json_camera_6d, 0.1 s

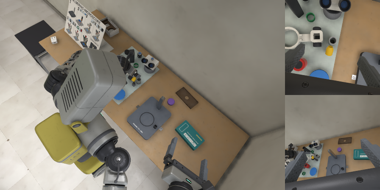R 149 183 561, 36 -54 76, 80 60 4, 110. L -63 -156 1122, 27 8 96, 71 65 -26, 108. Base. Camera 1170, 7 -43 -90
{"right": {"position": [0.149, 0.183, 0.561], "rotation": [0.479, -0.590, -0.649, 0.798, 0.600, 0.044], "gripper": 0.110}, "left": {"position": [-0.063, -0.156, 1.122], "rotation": [0.650, -0.751, -0.118, 0.711, 0.655, -0.257], "gripper": 0.108}, "base": [0.000, 0.000, 0.000]}

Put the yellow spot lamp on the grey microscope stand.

{"right": {"position": [0.149, 0.183, 0.561], "rotation": [0.480, -0.590, -0.649, 0.798, 0.600, 0.044], "gripper": 0.110}, "left": {"position": [-0.063, -0.147, 1.147], "rotation": [0.651, -0.750, -0.116, 0.710, 0.656, -0.256], "gripper": 0.076}, "base": [0.000, 0.000, 0.000]}
